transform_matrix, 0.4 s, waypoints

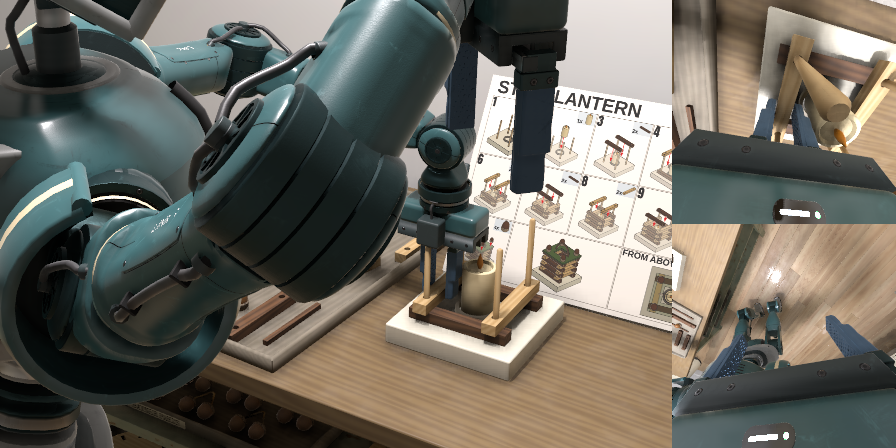R 312 -279 506, 0 0 -100, 0 -100 0, 110. L 495 281 62, -1 0 -100, 67 -74 -1, 24. Base. Camera 17 -953 799, 23 87 -44, 96 -26 -1
right matrix: 1.000 0.000 0.000 0.312 0.000 -1.000 0.000 -0.279 0.000 0.000 -1.000 0.506; gripper: 0.110
left matrix: 0.742 0.670 -0.006 0.495 0.670 -0.742 0.004 0.281 -0.002 -0.007 -1.000 0.062; gripper: 0.024
base: 0.000 0.000 0.000

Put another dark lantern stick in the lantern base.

left matrix: 0.742 0.671 -0.008 0.492 0.671 -0.742 0.006 0.285 -0.002 -0.010 -1.000 0.167
